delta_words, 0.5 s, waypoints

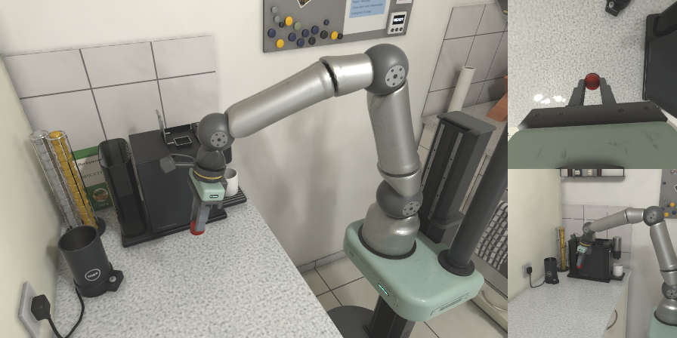R -135 516 565, -25 96 -11, -40 0 92, 27. Camera 1629, -1 55 83, 100 1 0

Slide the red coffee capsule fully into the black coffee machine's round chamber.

R left 16 up 105 away 104 tipaway 0 close 1
